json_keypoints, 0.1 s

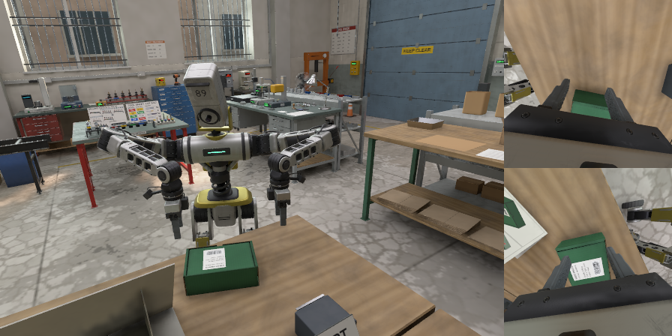R 458 -128 1012, 0 0 -100, -100 -8 0, 66. L 410 230 1002, 0 0 -100, 100 8 0, 66. Base. Camera 1354 93 1541, -94 4 -34, 6 100 -5
{"right": {"points": [457.0, -128.8, 1132.0, 500.6, -125.1, 1012.2, 414.5, -131.6, 1011.9]}, "left": {"points": [410.0, 229.4, 1121.7, 453.0, 233.1, 1001.8, 367.2, 226.5, 1001.7]}, "base": [0.0, 0.0, 0.000]}

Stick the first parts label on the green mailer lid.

{"done": true}
